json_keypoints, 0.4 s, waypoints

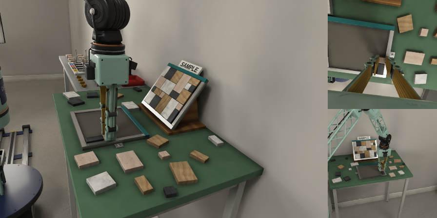R 475 -668 39, 0 0 -100, 0 -100 0, 26. Base. Camera 309 -1283 384, 46 80 -38, 88 -47 8
{"arm": {"points": [475.4, -669.0, 159.5, 475.1, -645.2, 39.6, 475.2, -691.5, 39.3]}, "base": [0.0, 0.0, 0.000]}

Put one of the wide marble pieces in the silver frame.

{"arm": {"points": [475.0, -669.1, 158.7, 474.6, -639.2, 38.8, 474.7, -698.2, 38.6]}}
